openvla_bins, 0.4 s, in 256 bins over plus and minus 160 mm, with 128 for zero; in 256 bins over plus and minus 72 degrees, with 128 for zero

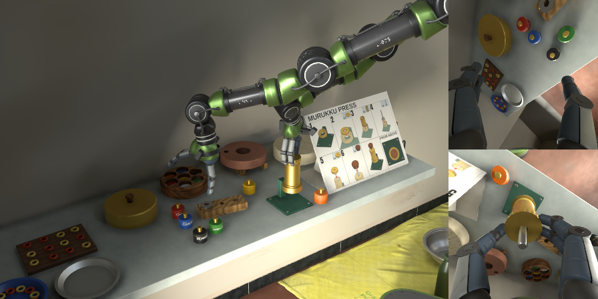R 233 27 1854, 4 89 46, -44 43 -79, 49, tips 0 -34 145, 12 32 146, -12 32 146. L -100 82 1663, -38 69 61, 79 59 -17, 126, tips 0 75 145, 12 -74 147, -12 -74 147. Base. Camera 1061, -4 -89 -45

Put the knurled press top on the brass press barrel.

129 127 128 124 114 123 108 128 107 133 128 143 131 128 144 131 127 128 128 128 128 128 255 128 128 128 128 128 128 128 128 128 128 128 128
